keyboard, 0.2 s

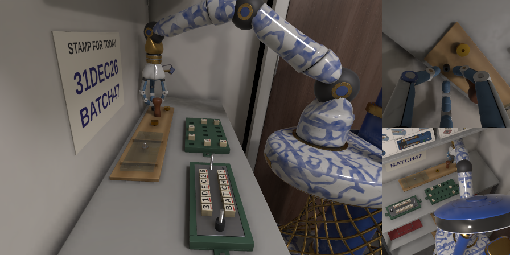R -141 255 826, -4 100 1, 25 2 -97, 30, tips 0 -23 147, 20 12 147, -20 11 147. Base. Camera 307, 2 40 91, 100 -5 0

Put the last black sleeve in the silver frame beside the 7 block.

> f3 x1
